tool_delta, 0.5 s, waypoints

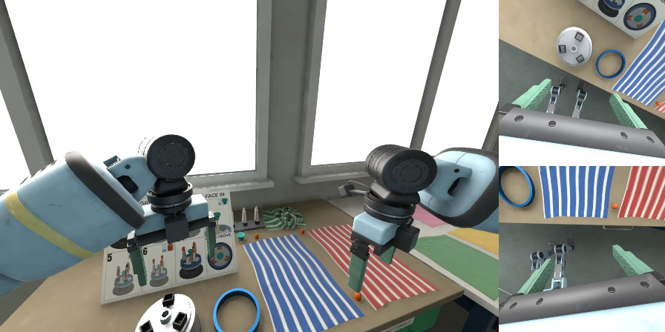R 242 281 265, 0 100 0, 86 0 50, 110. L -132 259 259, 0 100 0, 86 0 50, 110. Base. Head -30 15. Camera 1335, 0 26 97, 100 0 0

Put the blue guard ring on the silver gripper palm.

R499500500500500500500 L500500499500500500500 B531416433 E499500
